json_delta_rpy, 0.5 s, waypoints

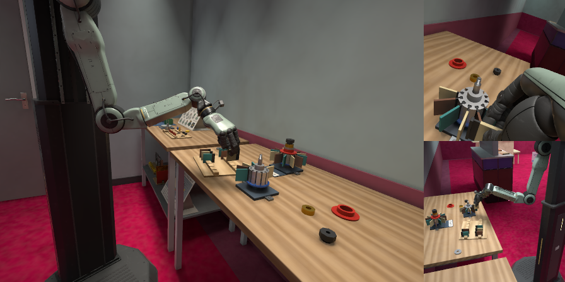R 457 395 142, 20 28 -94, 95 -31 11, 0, tips 19 45 148, 30 65 150, 8 65 149, -13 52 67. Base. Camera 923 -236 372, -66 71 -24, 73 69 6

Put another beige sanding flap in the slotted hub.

{"arm": {"position": {"x": 92.9, "y": -31.4, "z": 13.8}, "rotation": {"roll": 0.3, "pitch": 0.5, "yaw": 6.6}, "thumb": {"thumb_x": 1.9, "thumb_y": 12.2, "thumb_z": -4.1}, "index": {"index_x": -0.9, "index_y": -6.2, "index_z": -2.6}, "middle": {"middle_x": -0.5, "middle_y": -5.9, "middle_z": -2.6}, "ring": {"ring_x": 0.0, "ring_y": 0.1, "ring_z": 0.0}}, "base": {"forward": -0.2, "left": 0.0, "turn_left": 0.0}}
